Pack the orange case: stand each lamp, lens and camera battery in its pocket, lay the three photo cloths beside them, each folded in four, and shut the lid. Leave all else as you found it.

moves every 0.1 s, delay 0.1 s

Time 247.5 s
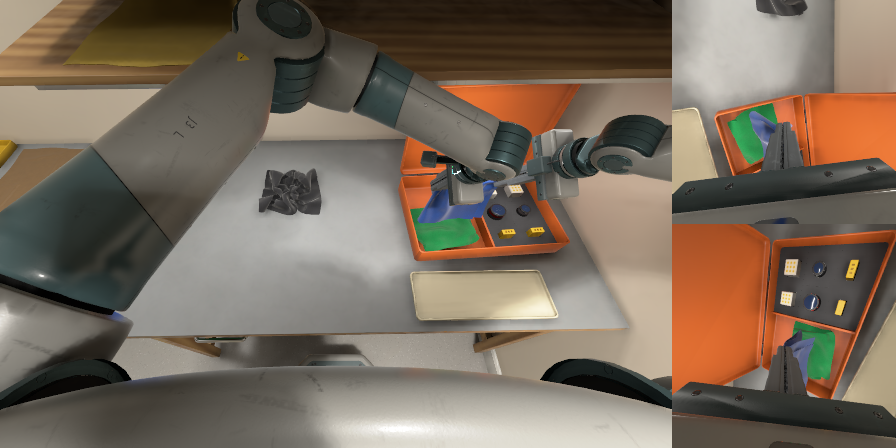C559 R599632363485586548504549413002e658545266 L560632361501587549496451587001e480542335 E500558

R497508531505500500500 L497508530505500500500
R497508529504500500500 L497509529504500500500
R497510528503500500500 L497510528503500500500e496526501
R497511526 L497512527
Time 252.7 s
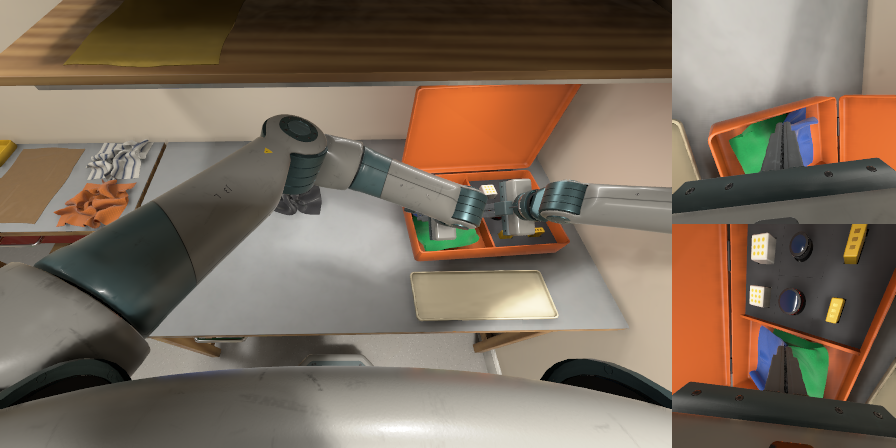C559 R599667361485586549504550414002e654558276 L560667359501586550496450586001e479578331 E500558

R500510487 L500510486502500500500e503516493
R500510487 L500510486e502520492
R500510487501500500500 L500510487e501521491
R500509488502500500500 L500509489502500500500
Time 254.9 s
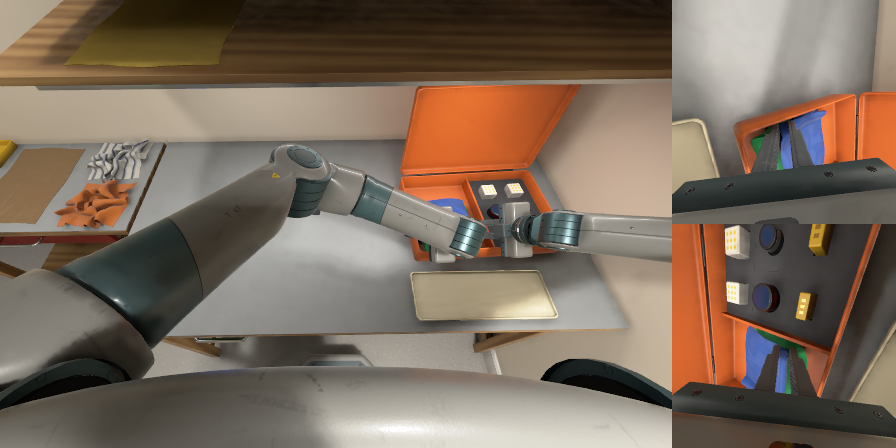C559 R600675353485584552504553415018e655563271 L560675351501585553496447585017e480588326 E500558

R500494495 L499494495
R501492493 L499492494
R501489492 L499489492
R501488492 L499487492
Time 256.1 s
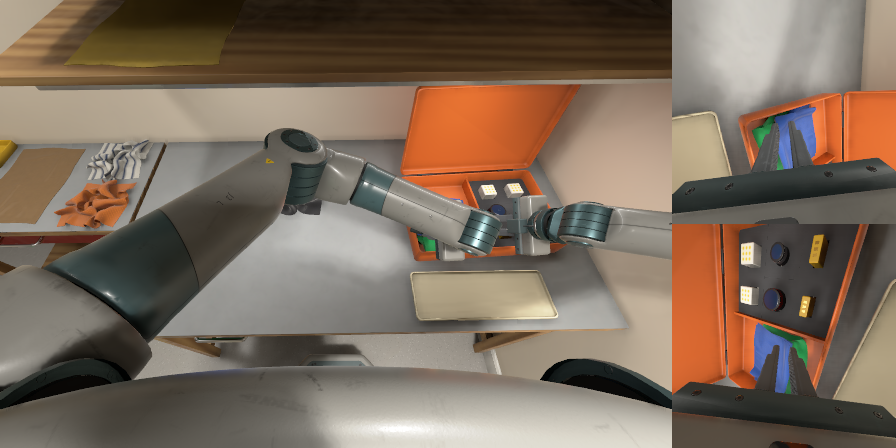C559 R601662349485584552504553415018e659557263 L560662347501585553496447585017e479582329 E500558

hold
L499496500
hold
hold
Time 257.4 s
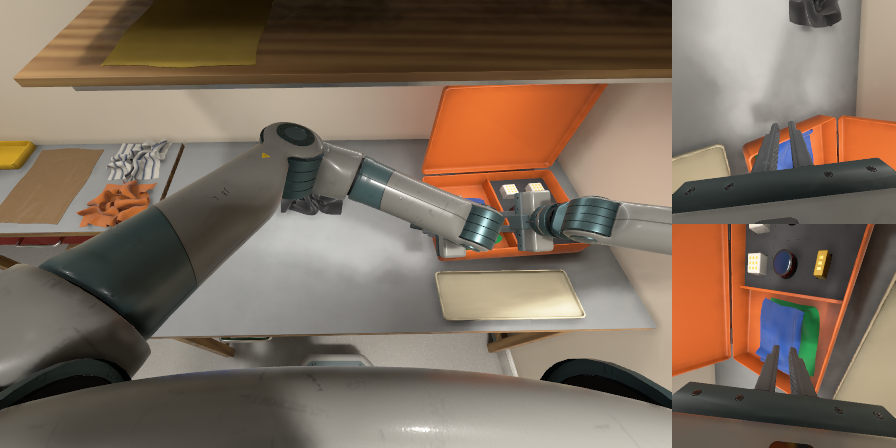C559 R600659349485584552504553415018e659556262 L559659347501585553496447585017e478580330 E500558

B500543500
B500530500
B500514500
hold
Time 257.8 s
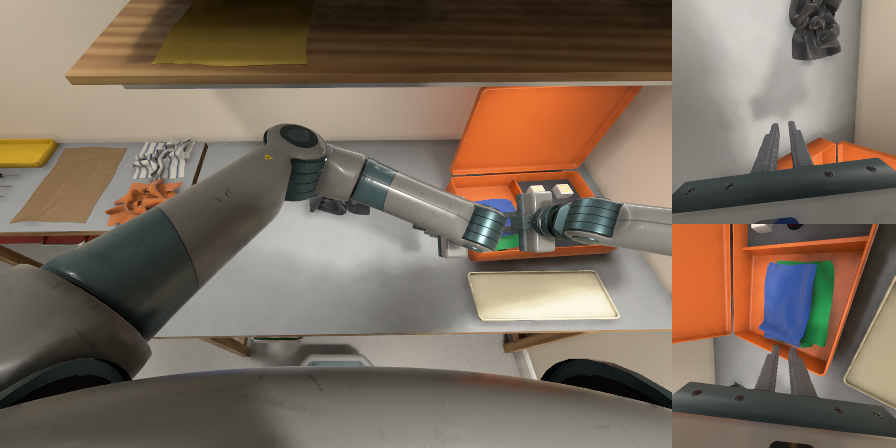C559 R602659349485584552504553415018e661556261 L561659347501585553496447585017e482581330 E500558

hold
R496500500 L496499500 B500500500
R486498501499501499500 L486498501499501499500
R474496502498501499500 L473497504498502499500
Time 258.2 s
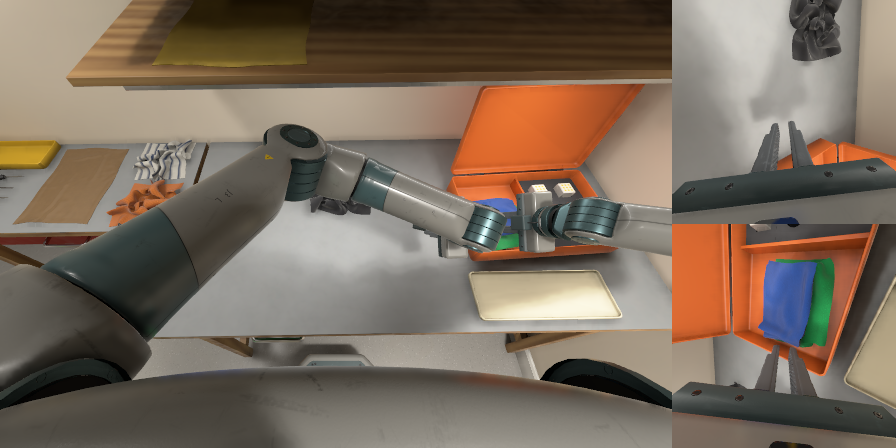C559 R600660349485584552504553415018e658556262 L560660347501585553496447585017e478580330 E500558

R466497504497502499500 L465498505497502499500
R461499506496503499500 L458499507496503499500
R455499506495503499500 L453499507495503499500
R452499506495503500500 L450499508494503499500e445492516
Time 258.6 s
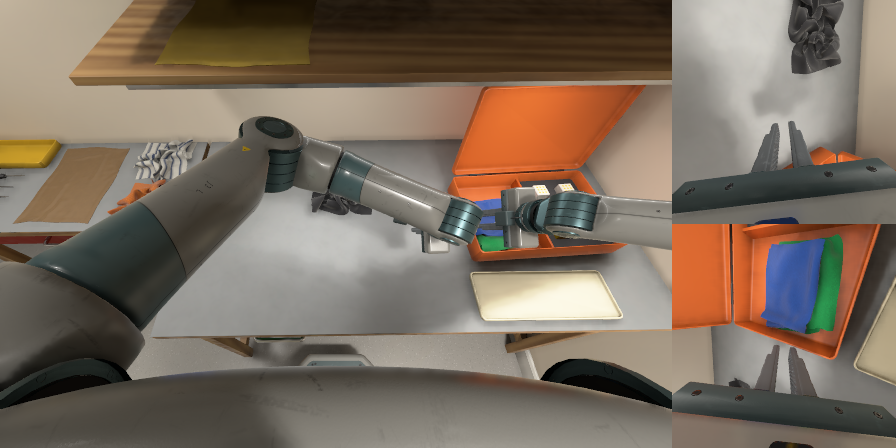C559 R593659351486586550503551414018e657558270 L552659349503586551497449586017e468580335 E500558

R450498507495503500500e475507550 L449498508494503499500e445490513
R449498507495503499500 L447498509495503499500e443489511
R449499508494503499504 L447499509495503499504
R449501509494503499500 L447502509494503499500
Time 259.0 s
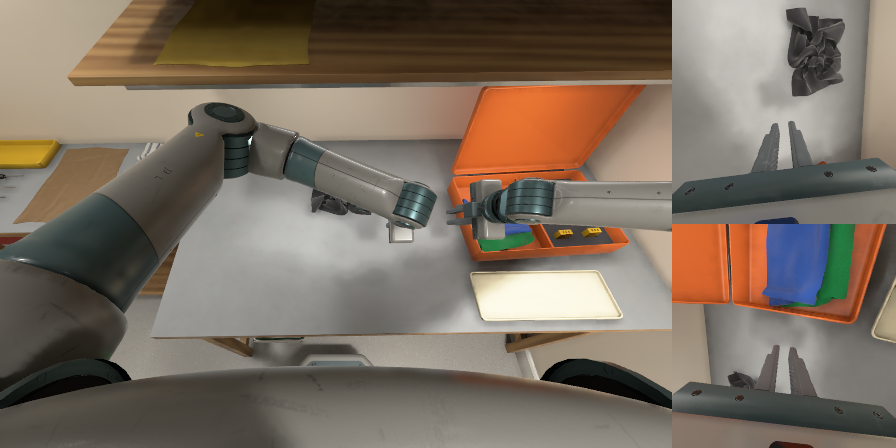C559 R577659353488589545500545411018e649561287 L535659352506589545500455589017e449577340 E500558

R450503511493502499505 L447503510494502499509
R451505513493501499500 L448505511494501499500
R452507514492501499505 L449507512494501499505
R451508514492500500500e454503544 L450508512494501499500
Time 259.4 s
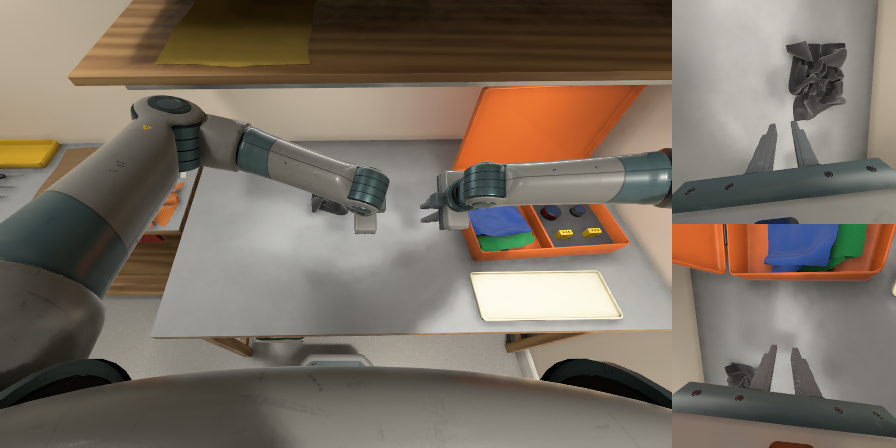C559 R558661358491592537497537407027e637564304 L516660356509592538502462592026e429575341 E500558

R450508515492500500505e452502542 L449508512494500499505
R451508515492500500500e450503539 L448508512494500499500
R451508515492500499505e450505535 L449508512494500499505
R455507514492500499500 L453508511494500499500
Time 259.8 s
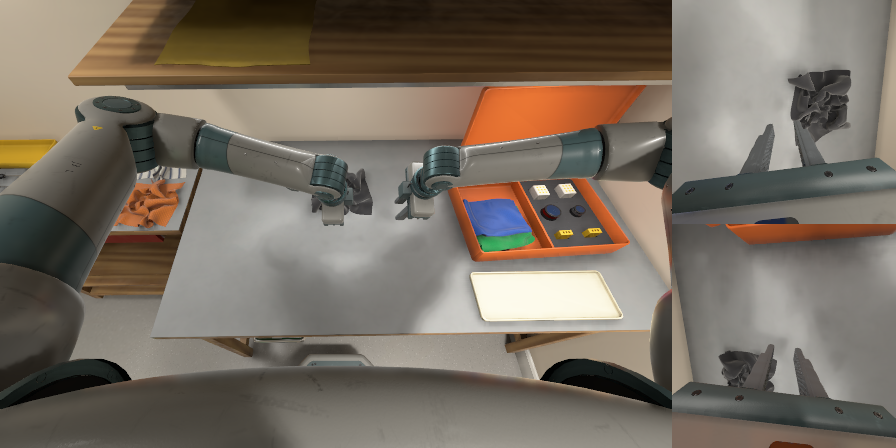C559 R542664364491596528497528404037e621565318 L499663361510595531503468595036e411573338 E500558

R460506512493500500500 L458507510495500499500e467492490
R470504508495500500500 L468505507496500500500
R479503505497500500500 L478503504
R489501502 L489501501499501500500
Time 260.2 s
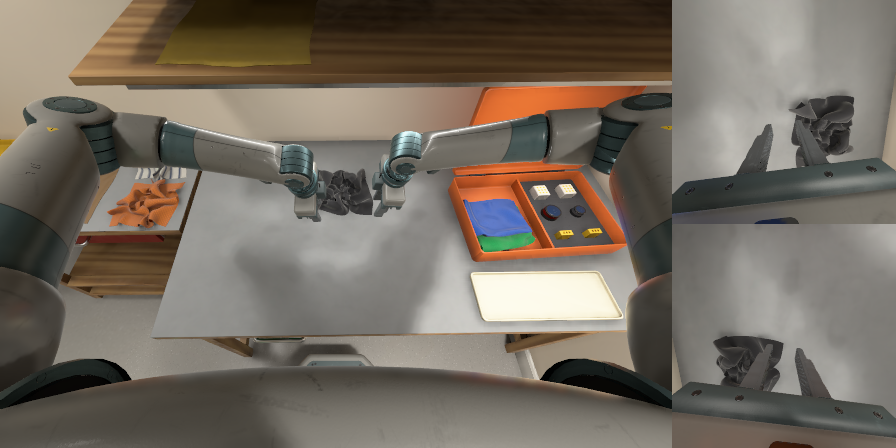C559 R528667369492598519497519402042e607567327 L484666365511596525503475597041e399571335 E500558

L495500500
hold
hold
hold
hold
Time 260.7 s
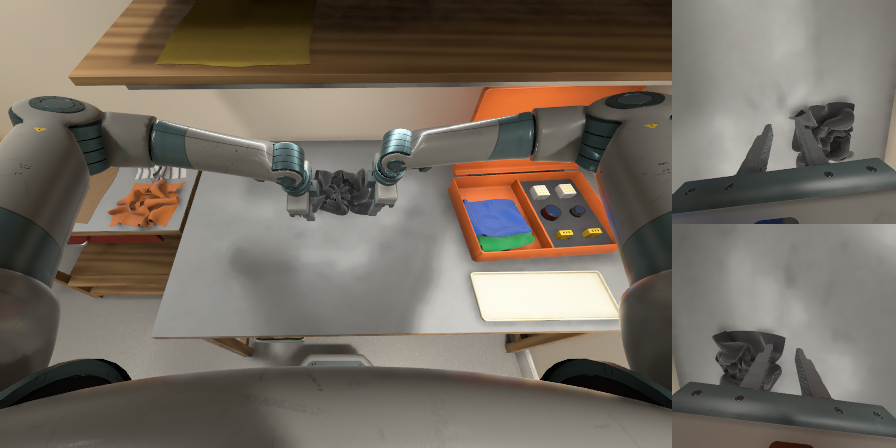C559 R525667369492598518497518402042e604568329 L481667366511596524503475597041e396570334 E500558

R501499499 L501499499
hold
R501499500
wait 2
R500499499
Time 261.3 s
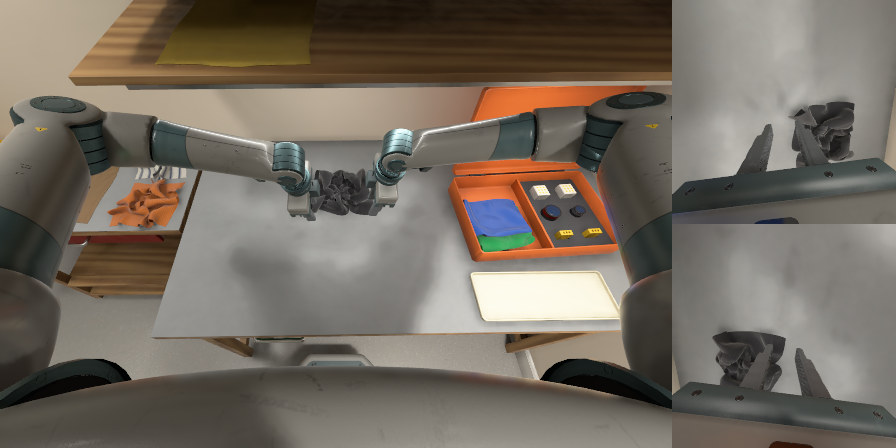C559 R526667370492598518497518402042e604568329 L481667366511596524503475597041e396570334 E500558

hold
L500500500
R500500500499500500500 L500500501498500500500
R499502502497500499500 L500501503497499501495
R498505507495501499500 L500503506494499502500
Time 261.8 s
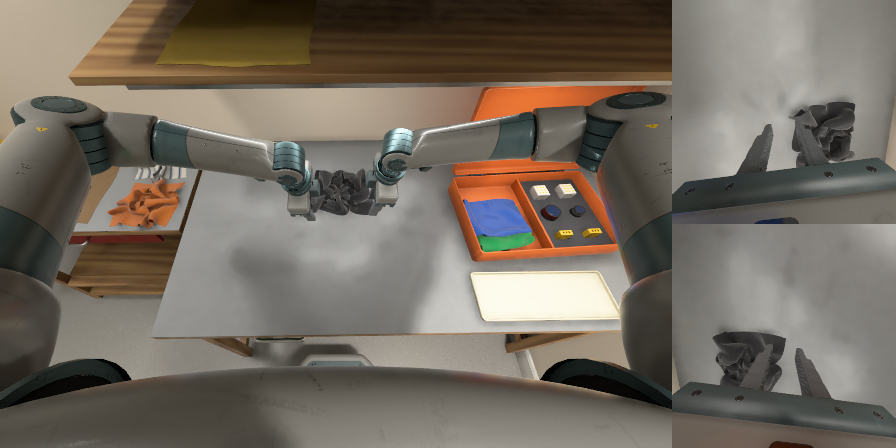C559 R526667370492598517497517402042e604568329 L481667366511597523503477597041e397570334 E500558

R497507510494501498500 L500505509492499502495
R496510513493501497500 L500507512489499502500
R496512514492500497500 L500508513489500503500
R497514513492500497500 L500510511489500503500
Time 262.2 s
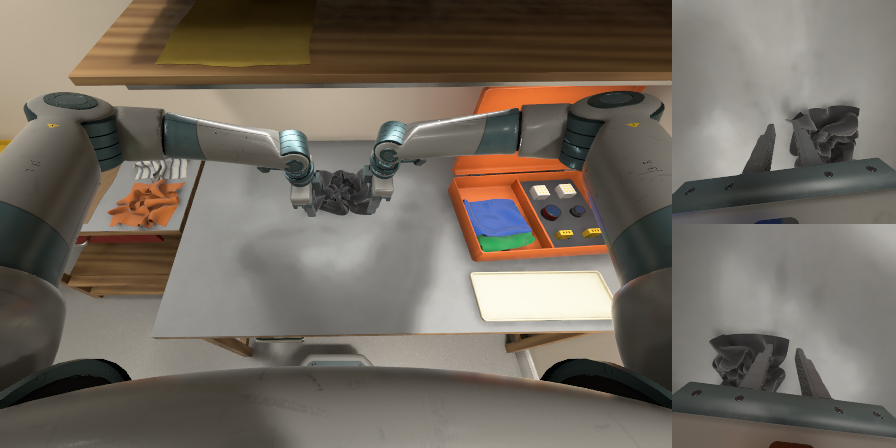C559 R525671374494599510497509400042e599569331 L482669370508599513503487599032e401570336 E500558

R498514511493500498500 L500510509491500502500
R499514507495500499500 L501510506493499501500
R499513504 L501509503495500500500
R500510502498500500500 L500507501497500500500
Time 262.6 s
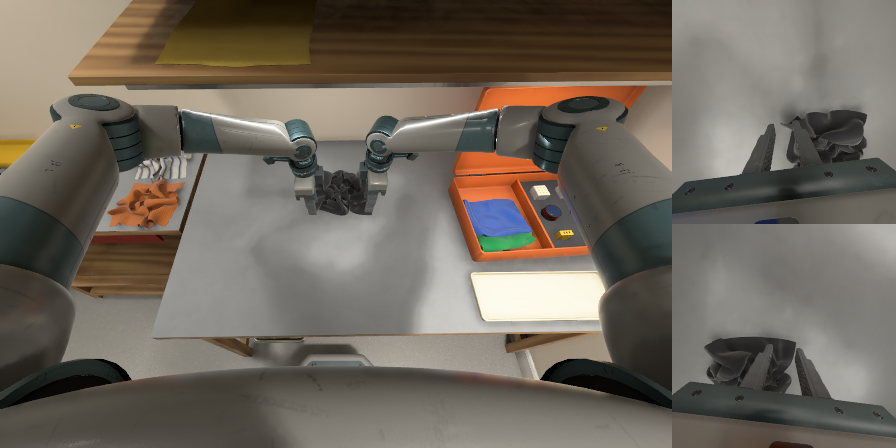C559 R524676377496600501497501400042e592572333 L482673373505600502503498600032e407572337 E500558

R500507502 L499504501498500500500
L500502500
hold
hold
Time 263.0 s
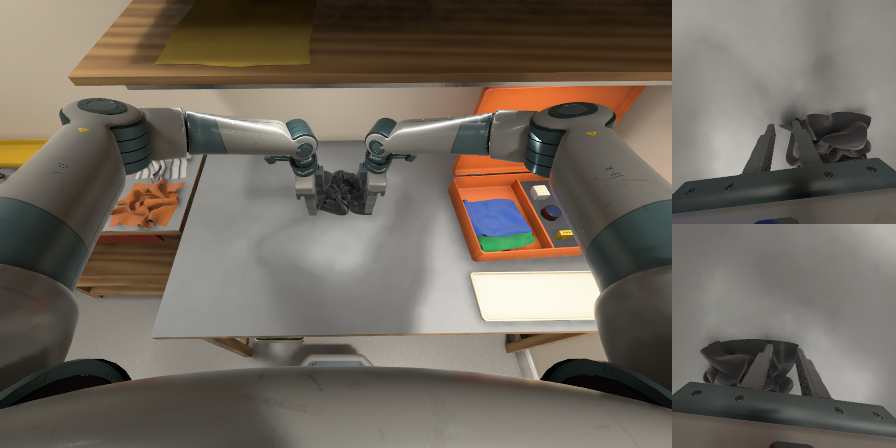C559 R524678378496600499497499400042e590575333 L482675374505600499503501600032e409574337 E500558

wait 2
R500500499 L500501499
R500501499 L500503499
R500503499 L500505499
R500504499 L500506498
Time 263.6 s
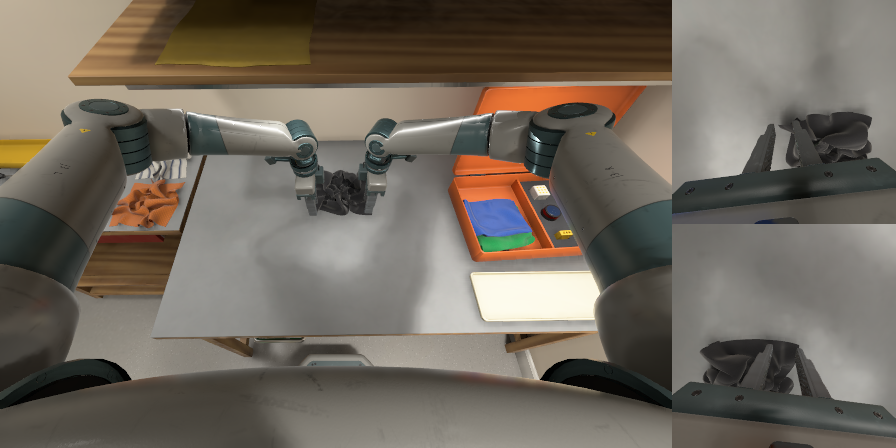C559 R524679378496600500497500400042e589575333 L482676374505600499503501600032e409574337 E500558

R500504500 L500507498
R500504500 L499508498501500500500
R500504500 L499508499
R500504500 L499508499e505503501
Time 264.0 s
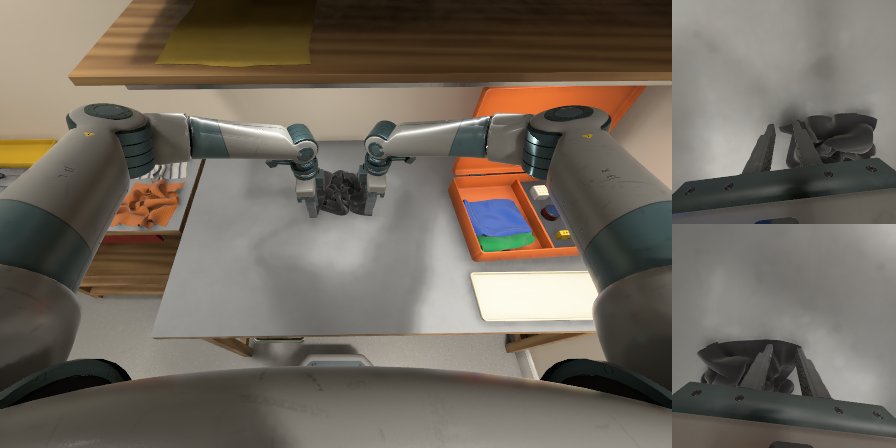C559 R524681379496600500497499400042e589576333 L482678373505600499503500600032e409576337 E500558

R500504499501500499500 L500507499e506503501
hold
R501501499 L500502499
hold
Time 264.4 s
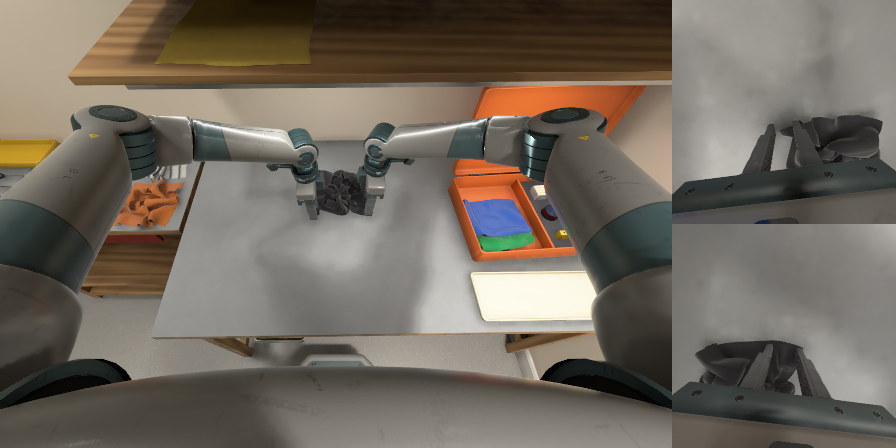C559 R524682379497600500497500400042e588577333 L482681374505600500503500600032e410576337 E500558

hold
L500500499
hold
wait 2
R500501499500500500493 L500499499500500500495
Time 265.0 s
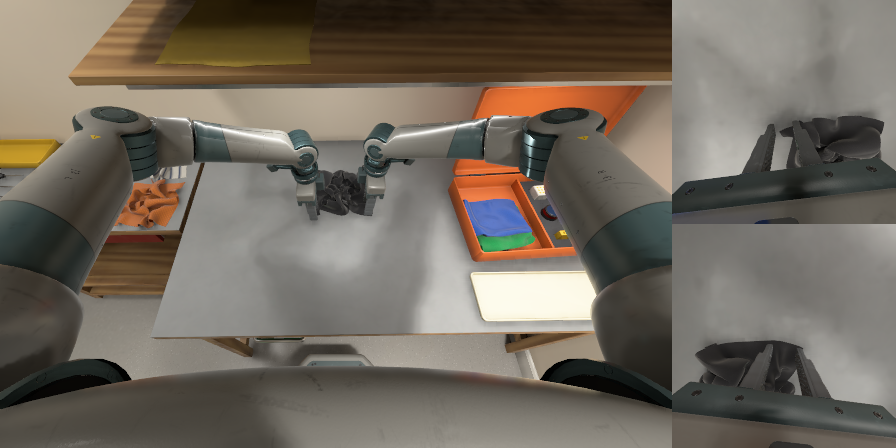C559 R524682379497600500497500400042e588577333 L482682374505600500503500600032e411577337 E500558

hold
hold
hold
R501501499500500500496 L500499499500500500496
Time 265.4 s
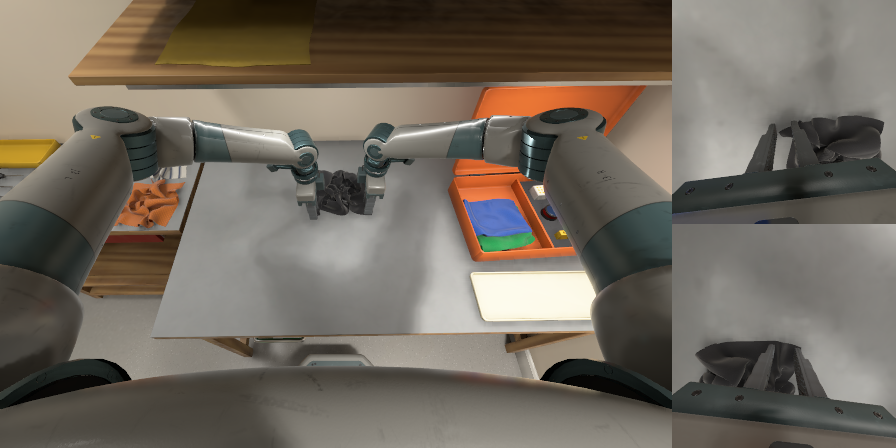C559 R524682379497600500497500400035e588577333 L482682374505600500503500600027e410577337 E500558

hold
hold
hold
R500501499500500500494 L500499499500500500496
hold
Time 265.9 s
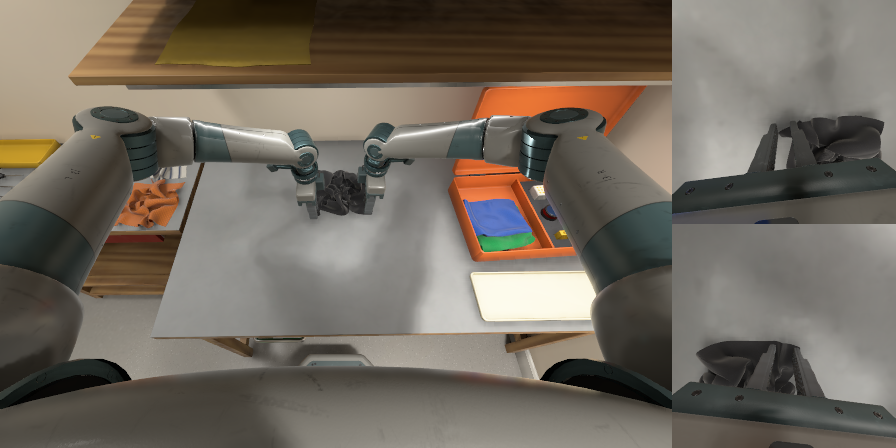C559 R524682379497600500497500400026e588577333 L482682374505600500503500600019e411577337 E500558

hold
hold
R500501498500500501495 L500499499500500500495
hold
hold
